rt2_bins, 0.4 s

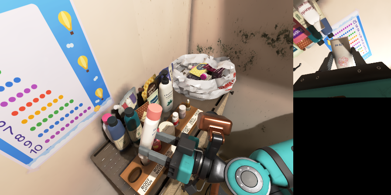R 473 317 224, 96 25 7, -26 92 29, 55. Camera 306 447 601, 52 -48 -71, -76 -64 -13

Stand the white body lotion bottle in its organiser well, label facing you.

0 149 161 67 75 144 87 149
